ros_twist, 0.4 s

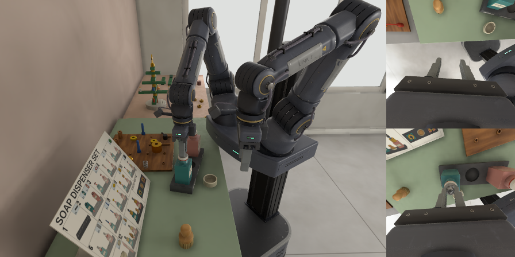R 420 32 167, 0 0 -100, -69 -73 0, 18. L 382 294 281, 0 0 -100, -63 -78 0, 46. Base. Camera 768 644 672, -47 -73 -50, -84 54 0

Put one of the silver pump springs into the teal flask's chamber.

right_twist: {linear: {x: 0.000, y: -0.002, z: -0.012}, angular: {x: 0.00, y: 0.00, z: 0.00}}
right_gripper: {position: 0.033}
left_twist: {linear: {x: 0.000, y: 0.000, z: 0.000}, angular: {x: 0.00, y: 0.00, z: 0.00}}
left_gripper: {position: 0.046}
cmd_vel: {linear: {x: 0.000, y: 0.000}, angular: {z: 0.000}}
